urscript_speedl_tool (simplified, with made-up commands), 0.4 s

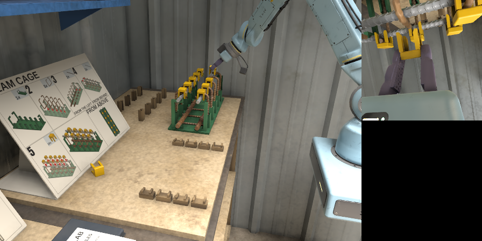R 134 275 1207, -69 70 17, -27 -2 -96, 25. Base. Camera 468, 0 39 92, 100 0 0

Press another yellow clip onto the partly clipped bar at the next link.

speedl(in_tool([0.045, -0.004, 0.045, 0.02, 0.02, 0.01]), a=5)
rq_move(255)
set_base([0.000, 0.000, 0.000])
